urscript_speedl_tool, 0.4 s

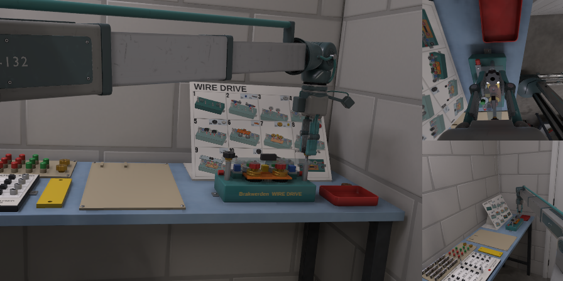R 259 205 1071, 0 100 0, 19 0 -98, 26. Base. Camera 331, 1 19 98, 100 -6 0

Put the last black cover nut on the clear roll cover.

speedl(in_tool([-0.001, 0.000, 0.019, 0.00, 0.00, 0.00]), a=5)
rq_move(205)
set_base([0.000, 0.000, 0.000])
